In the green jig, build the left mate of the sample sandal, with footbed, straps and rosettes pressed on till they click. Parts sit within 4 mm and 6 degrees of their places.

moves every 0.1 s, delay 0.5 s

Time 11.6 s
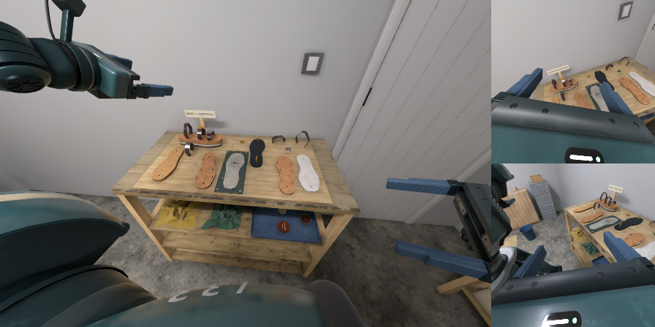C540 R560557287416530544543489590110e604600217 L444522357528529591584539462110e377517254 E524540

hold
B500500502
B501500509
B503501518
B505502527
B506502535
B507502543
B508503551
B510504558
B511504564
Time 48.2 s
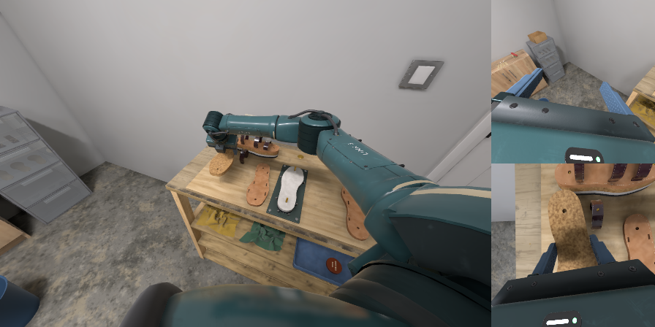C540 R483606393506586550599499490062e550547334 L365522268449529581583539539110e401517150 E474540

R514500491500481500500
R514500491500480500500
R514500490500480500500
R514500490500481500500
R514500491500481500500
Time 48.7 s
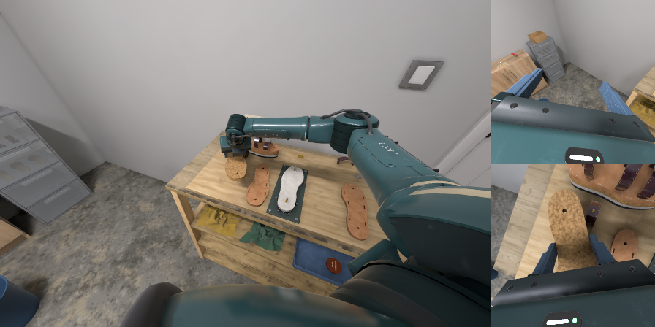C540 R491606388487586549596499527062e569546332 L365522268449529581583539539110e401517150 E474540

R514500491500480500500e522497490
R514501490500480500500e521494490
R514501491500480500500e519497490
R514500491500480500500
R514499491500480500500
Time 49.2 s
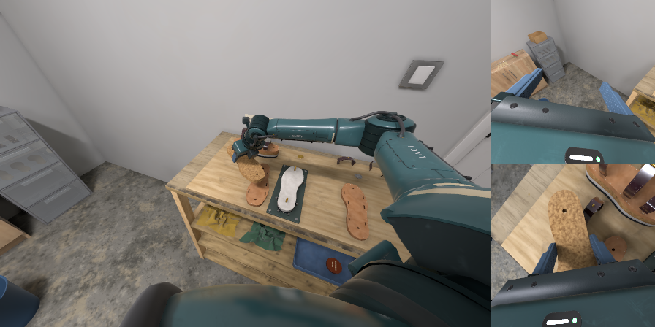C540 R498606383471586541581499559062e583546327 L365522268449529581583539539110e401517150 E474540

R515501490500480500500
R514501490501480500500
R514500491501480499500
R514500491500480499500
R514500491500480500500
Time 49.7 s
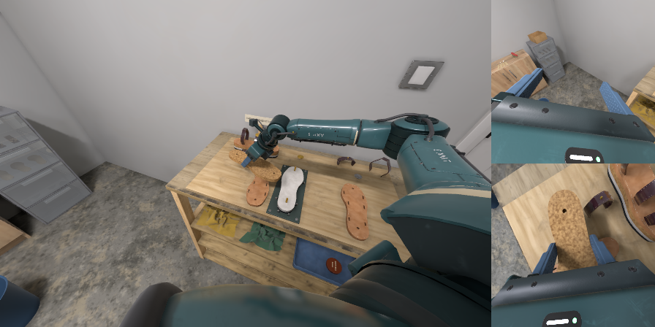C540 R506606378458586528554499584062e592545322 L365522268449529581583539539110e401517150 E474540

R514500490500480500500
R515501490500480500500
R514501490501480500500
R514500491501480499500
R514500491500480499500
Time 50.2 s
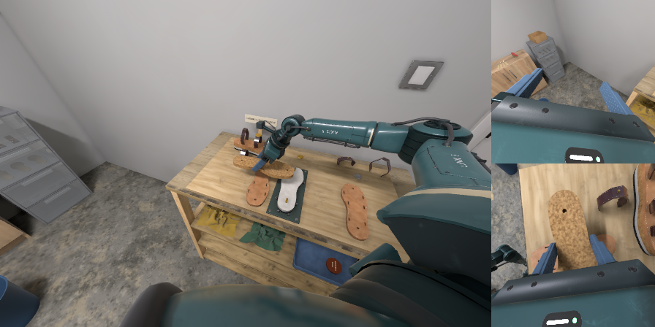C540 R512607373451586513524499597062e597546319 L365522268449529581583539539110e401517150 E474540

R514501490500480500500
R514501490500480500500
R514500490500480500500
R513500491500480500500
R514501490501480499500
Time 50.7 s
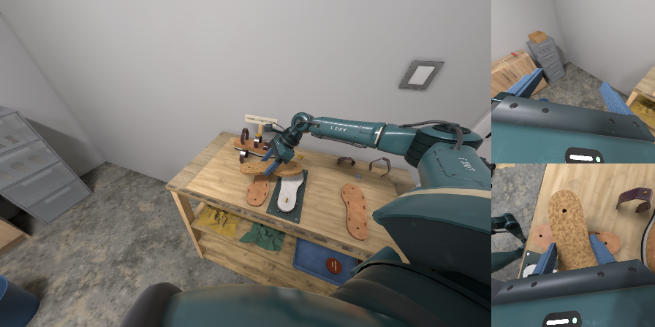C540 R521607367450587493484499599062e599547317 L365522268449529581583539539110e401517150 E474540

R514501490501480499500e498497502
R514501490500481500500e498496502
R514500491500481500500
R514500490500480499500
R514500490500480499500
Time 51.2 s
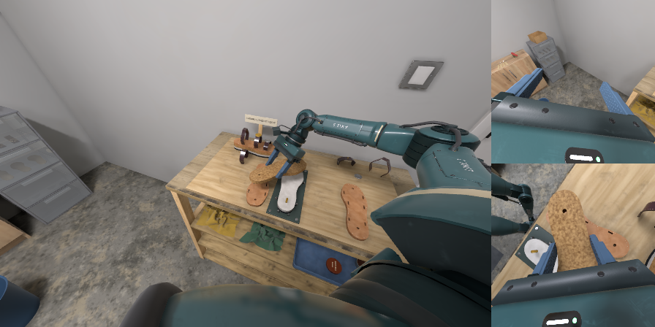C540 R528607363455586476452499588062e599547317 L365522268449529581583539539110e401517150 E474540

R513501491500480500500
R513502491500481500500
R512504491500483500500
R509508493500488499500
R506511496500492499500
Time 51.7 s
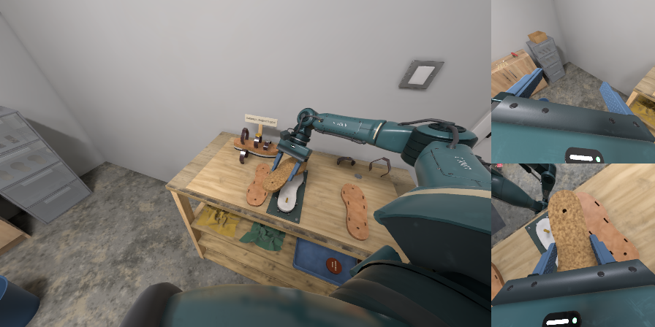C540 R536607357468586461422499562062e597546318 L365522268449529581583539539110e401517150 E474540

R503508499500496500500
hold
R500501500
hold
hold
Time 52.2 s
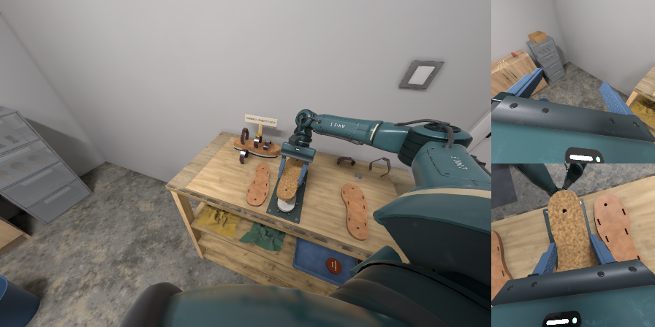C540 R542610353481586453407499537062e597547319 L365522268449529581583539539110e401517150 E474540

R501504500500500498500
R502508500500500497500
R501509501
R501507501500500499500
R500506500
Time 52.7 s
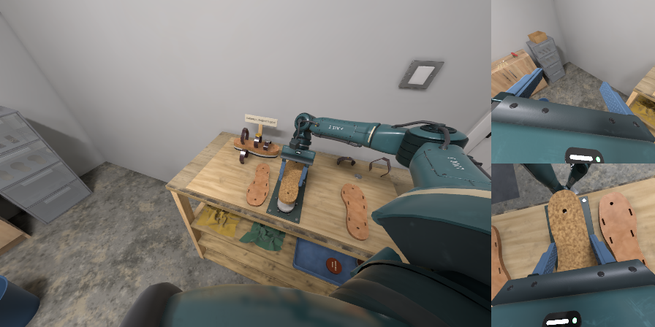C540 R542611353482586453406499535062e596548319 L365522268449529581583539539110e401517150 E474540

R500507500
R500510500
R500512500
R500510500
R500507500
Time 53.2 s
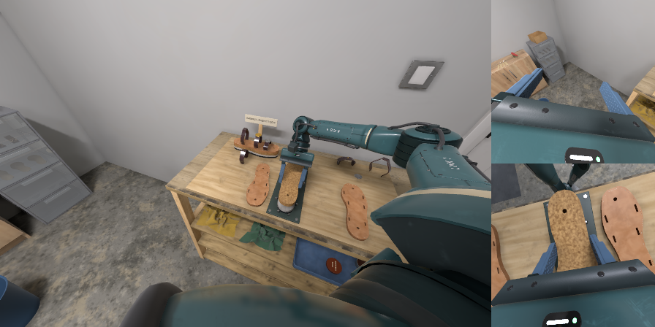C540 R543615353484587453406502535062e595549320 L365522268449529581583539539110e401517150 E474540

R500504500
hold
hold
R500502500500500500510
hold
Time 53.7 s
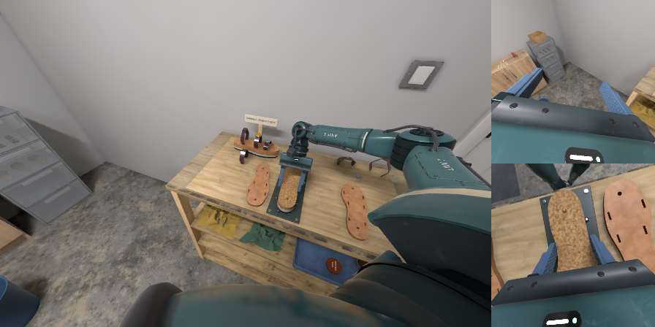C540 R543620353484587453406502535062e594551320 L365522268449529581583539539110e401517150 E474540

R500501500
hold
hold
hold
R500489500500501500500
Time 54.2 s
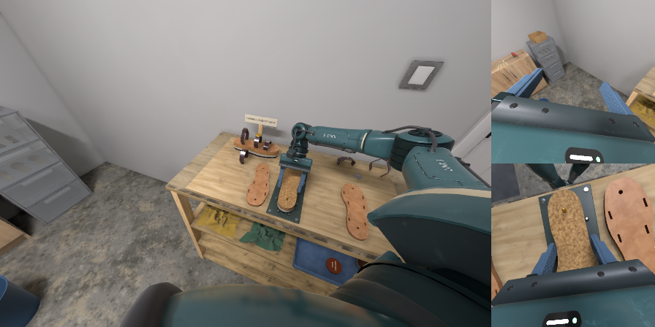C540 R543621353484587453406502535069e594551320 L365522268449529581583539539110e401517150 E474540

R499479501500503500503
R497478502501510500500
R496485504500516500500
R495491505500519500500
R494496505500519500500
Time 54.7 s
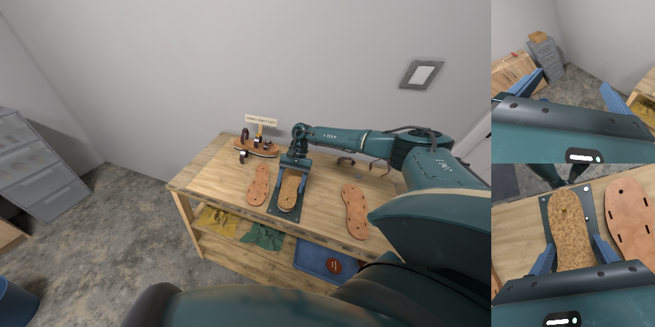C540 R543619353484587453406502535072e595550320 L365522268449529581583539539110e401517150 E474540

R495498504500520500500
R495499505500520500500
R495500505500520500500
R494501505500520500500
R495501505500520500500
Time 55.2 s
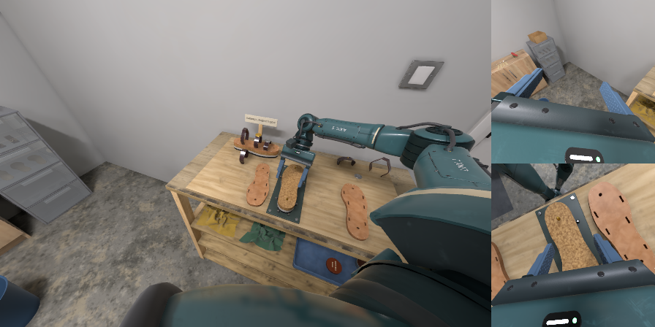C540 R541612355473587460419502559075e599548317 L365522268449529581583539539110e401517150 E474540

R495501505500520500500e508496493
R495501505500519500500e507495494
R494501506500520500500
R495501506500520500500
R495502505500519500500
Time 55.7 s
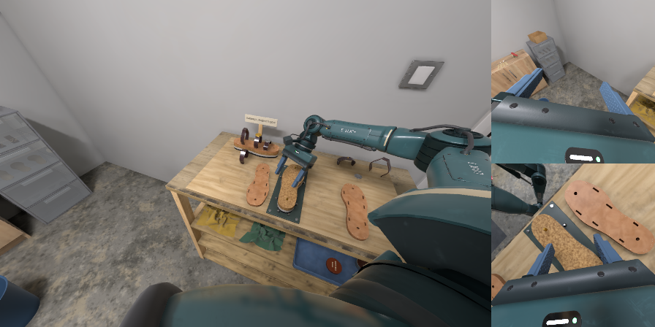C540 R538612357460588472446502584075e604547313 L365522268449529581583539539110e401517150 E474540

R495502504500520500500
R494501504500520500500
R494501505500520499500
R495502506500520499500
R495501505500520500500
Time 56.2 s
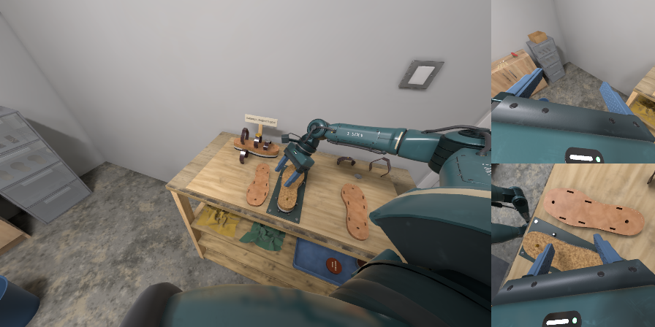C540 R535613360454588489479502598075e607546310 L365522268449529581583539539110e401517150 E474540

R495501504500520500500
R494502505500520500500
R494502505499520500500
R495502504499520500500
R495501504500520500500
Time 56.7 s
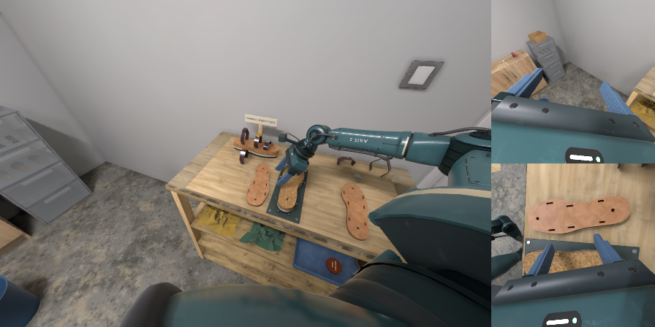C540 R532614362453588504513502599075e609545308 L365522268449529581583539539110e401517150 E474540

R494501505500519500500
R494502505499520500500
R494502505499520500500
R495501505499520500500e493498508
R495501504499520499500e490500510
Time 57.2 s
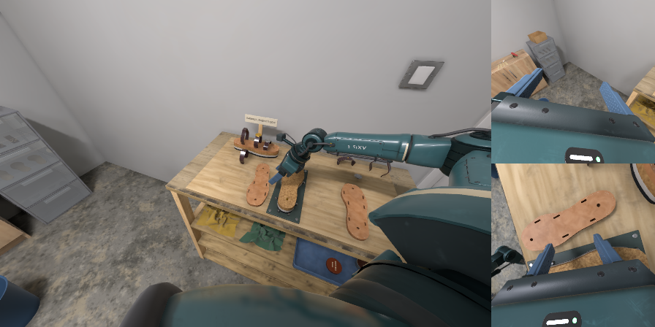C540 R529614365459589522551501586075e609545308 L365522268449529581583539539110e401517150 E474540

R495501505500520499500e491502509
R494503504499520500500
R494502505499520500500
R495502505499520500500
R495502505500520500500
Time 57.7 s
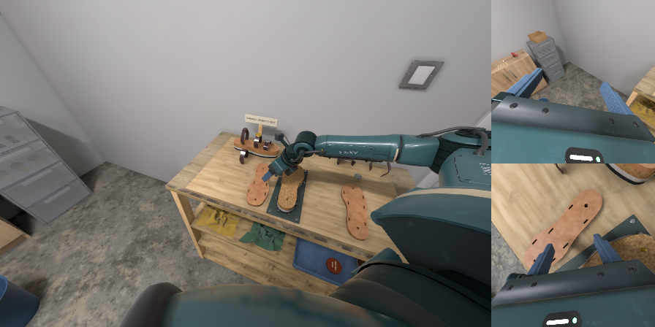C540 R526615367469589534576502565075e606546311 L365522268449529581583539539110e401517150 E474540

R494502505500520500500
R494501505499520500500
R495501505499520500500
R495502504499520500500
R495502504499519500500
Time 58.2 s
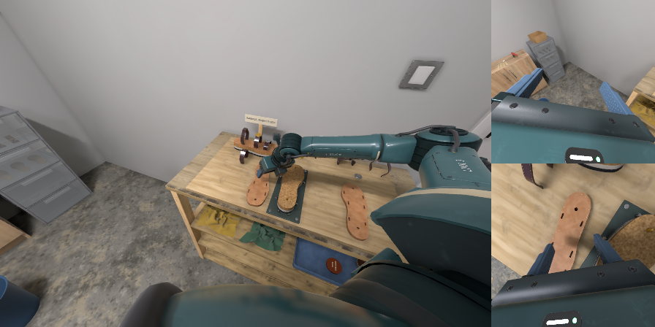C540 R523616370483589542594502534075e600548316 L365522268449529581583539539110e401517150 E474540

R495501504500517500500
R496501503500513500500
R497501502500509500500
R498500501500505500500
Re497496502
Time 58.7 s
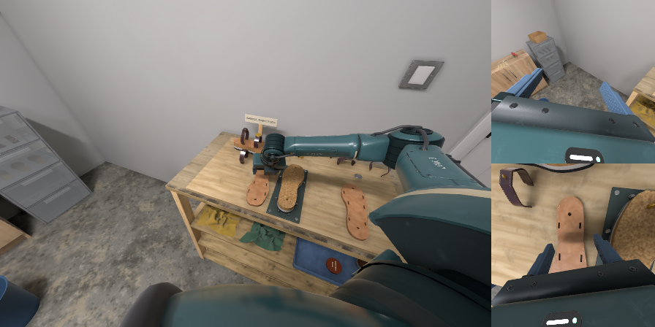C540 R520617373501590544600502494075e589551323 L365522268449529581583539539110e401517150 E474540

hold
hold
R500507500499500498500
R499514500499500497500
R499517500
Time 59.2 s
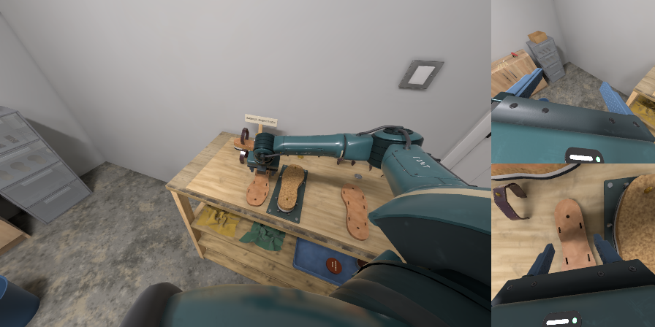C540 R519617374507590544598502479075e585552325 L365522268449529581583539539110e401517150 E474540

R499516500
R500513500
R500510500
hold
R500501500
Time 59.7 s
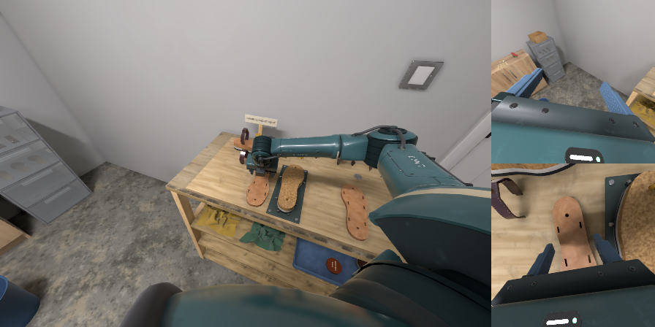C540 R519622374510590543598499479075e583554326 L365522268449529581583539539110e401517150 E474540

R500500500499500500471
hold
hold
hold
hold
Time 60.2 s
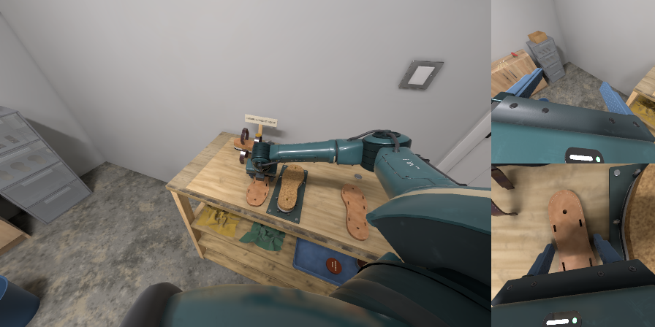C540 R518626374510590543598499479075e582555326 L365522268449529581583539539110e401517150 E474540

hold
R500489499
R500477499500499500500
R501469499501495500500
R503469498501489500490
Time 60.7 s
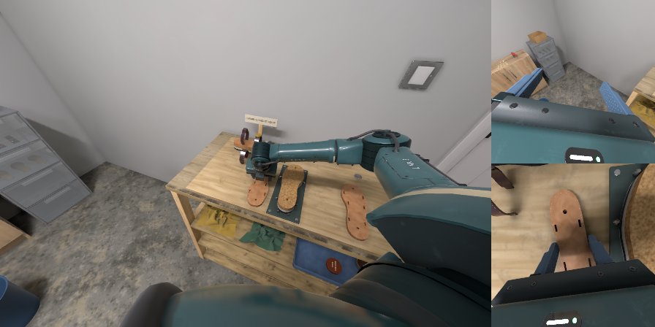C540 R518626374510590542598499479055e582555326 L365522268449529581583539539110e401517150 E474540

R504477497500485500500
R505487496500482500500
R505493495500481500500
R506495495500480500500
R506497495500481500500
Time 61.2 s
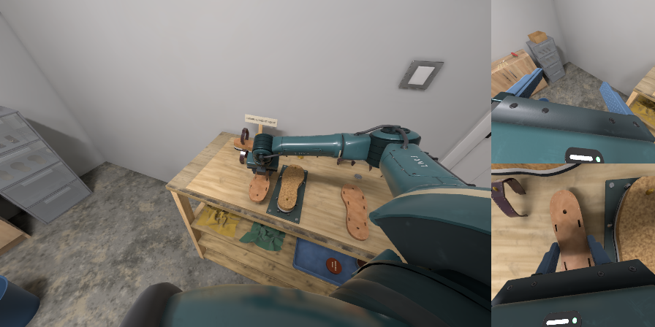C540 R519615373506590544599499487053e586551325 L365522268449529581583539539110e401517150 E474540

R506498495500481500500
R505498496500481500500
R505498496500480500500
R505499495500480500500
R505499495500481500500
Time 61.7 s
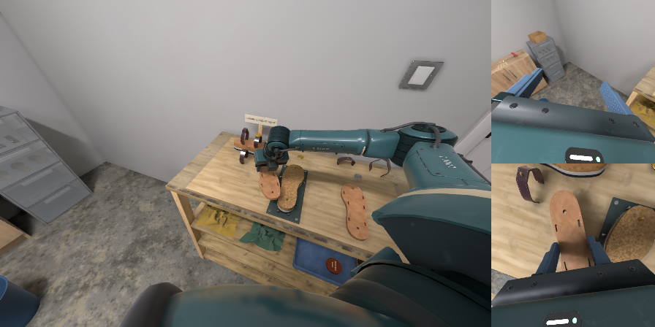C540 R522610371491590543598499522053e596548319 L365522268449529581583539539110e401517150 E474540

R506499495500481500500
R506499496500481500500
R505499496500481500500
R505499495500480500500
R506499495500480500500
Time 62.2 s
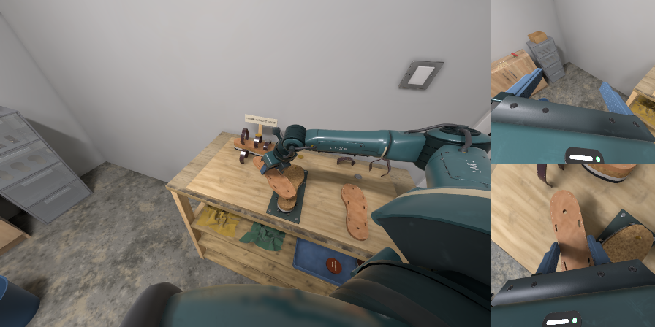C540 R525610368477590537584499555053e603546314 L365522268449529581583539539110e401517150 E474540

R506499496501481500500
R505499495501481500500
R506499495500480500500
R506499495500480500500
R505499495500480500500
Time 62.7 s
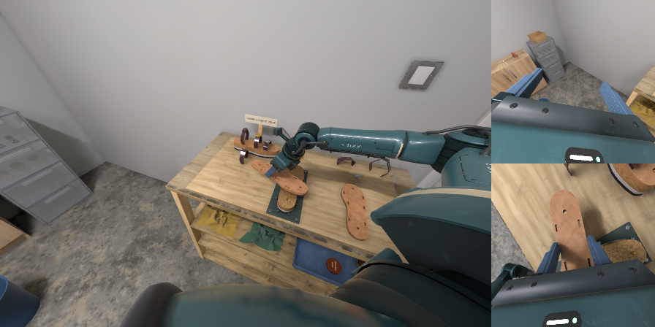C540 R527609366467590527562499579053e607545310 L365522268449529581583539539110e401517150 E474540

R505499495500480499500e500497501
R505499496500480499500e499496502
R505499496500480500500
R505499495500481500500
R505499495501481500500
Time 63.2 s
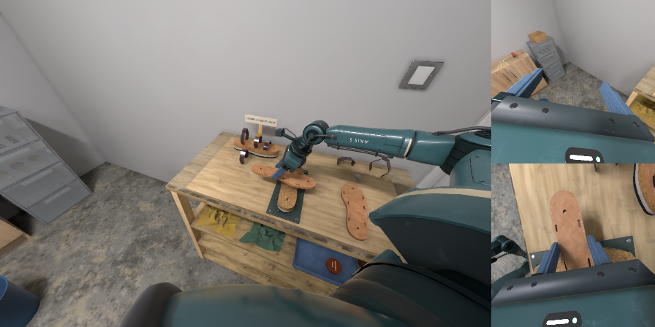C540 R530609363459590514530499595053e609545307 L365522268449529581583539539110e401517150 E474540

R505499495501480500500
R506499495500480500500
R506499495500481499500
R505499495500481499500
R505500495500480500500
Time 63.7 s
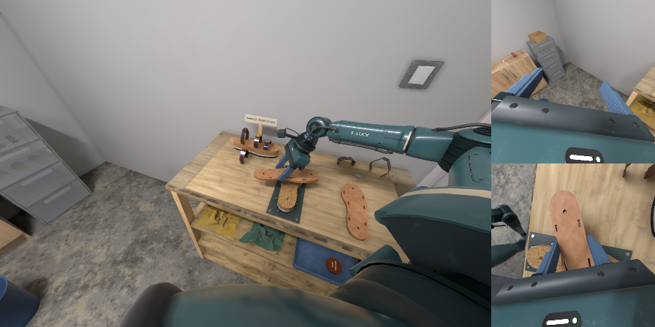C540 R533608361457590497491499600053e608544309 L365522268449529581583539539110e401517150 E474540

R505500495500480500500
R505499496500481500500
R505499496501481500500
R506499495501480500500
R505499494500480499500
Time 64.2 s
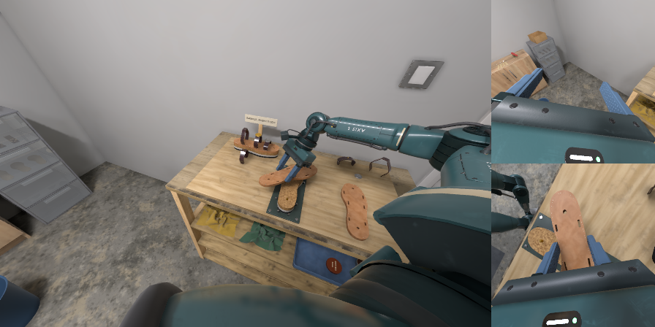C540 R536608358461590481456499590053e606545311 L365522268449529581583539539110e401517150 E474540

R505499495500481499500
R505500496500481499500
R506501495500481500500
R505503496500483500500
R504505496500485500500e495498504
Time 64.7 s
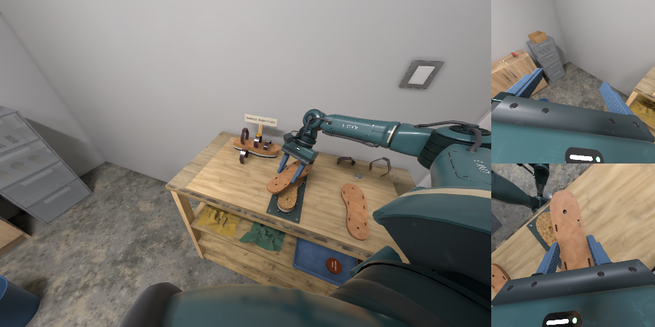C540 R539607356468590470429499571053e603545313 L365522268449529581583539539110e401517150 E474540

R503507497500489500500
R502507499501493500500
R501506499
R500502499500499500500
R500500500
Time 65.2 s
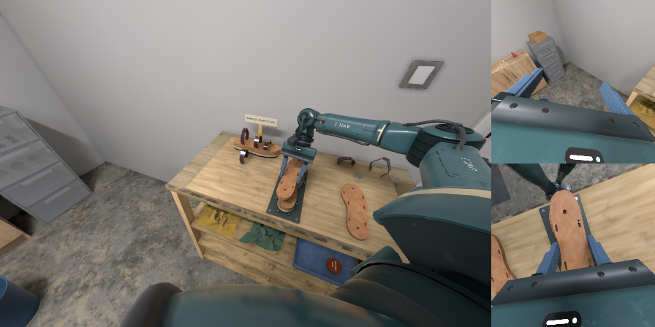C540 R542609353481590460409499541053e599546317 L365522268449529581583539539110e401517150 E474540

hold
R500500500
R501503499500499498500
R502507499499499497500
R501508500
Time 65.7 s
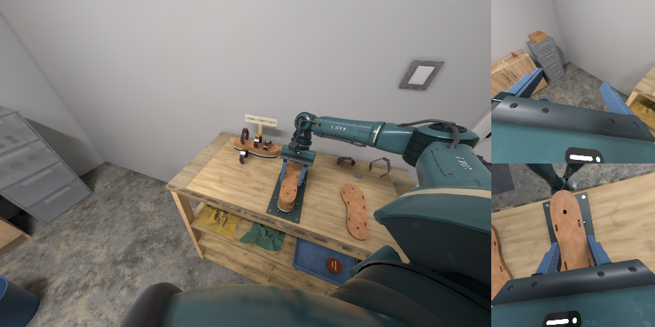C540 R542611353484590459406499535053e598546318 L365522268449529581583539539110e401517150 E474540

R501507500500500499500
R501506500
R500505500
R500505500
R500506500
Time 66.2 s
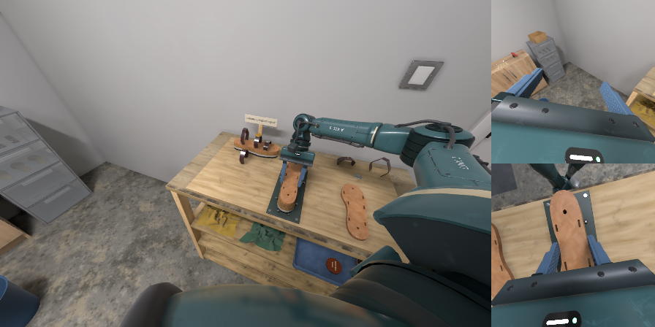C540 R543613352487590458406502534053e598547318 L365522268449529581583539539110e401517150 E474540

R500505500
hold
hold
R500508500
R500512500
